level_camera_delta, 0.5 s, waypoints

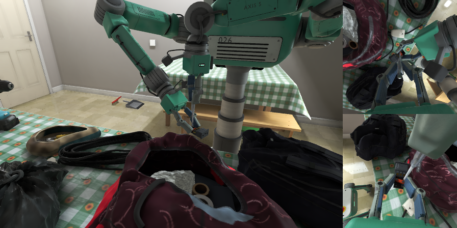R 73 306 539, 57 57 -59, -72 1 -69, 24. L 69 204 531, 1 100 0, -33 0 95, 11. Base. Camera 421, 0 43 90, 100 -1 0

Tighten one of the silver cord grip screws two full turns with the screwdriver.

R500500500500500500476 L499501500500584500489 B500500500
